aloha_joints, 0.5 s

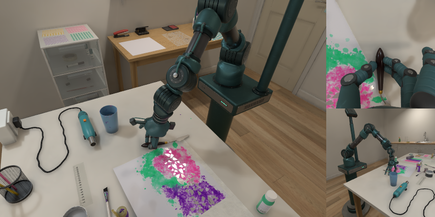R joints -25 46 97 15 28 126, 628 193 24, 22 -16 -96, -35 -93 7, 12, tips 0 -17 144, 35 87 140, 12 13 146, -12 14 147, -35 89 140. Camera 860 700 667, -39 -67 -63, -87 49 2
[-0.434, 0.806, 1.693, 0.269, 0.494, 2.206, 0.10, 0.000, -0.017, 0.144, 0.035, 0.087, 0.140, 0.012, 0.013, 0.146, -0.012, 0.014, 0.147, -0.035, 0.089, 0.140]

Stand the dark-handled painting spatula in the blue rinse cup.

[-0.434, 0.764, 1.685, 0.275, 0.542, 2.191, 0.00, 0.000, -0.003, 0.138, 0.035, 0.079, 0.145, 0.012, 0.002, 0.142, -0.012, 0.001, 0.142, -0.035, 0.084, 0.142]
